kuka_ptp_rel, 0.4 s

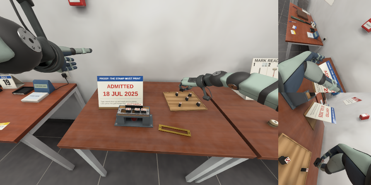R joints 154 52 22 93 17 -24 -100, 594 -333 132, 49 -12 -86, 54 82 19, 4, tips 13 27 104, 13 51 105, 6 38 53, -8 35 48. L joints 170 31 69 109 81 -6 93, 477 159 381, 86 -46 -22, -34 -84 42, 81, tips 13 10 103, 18 -89 104, 3 -89 105, -11 -90 102. Torso joints 529. Base. Camera 139 -10 476, 79 -8 -61, -10 -100 0

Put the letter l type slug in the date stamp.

R: PTP_REL {A1 1.07, A2 -7.73, A3 0.60, A4 2.19, A5 -4.89, A6 -14.54, A7 -14.35}
R: GRIP(0.2)
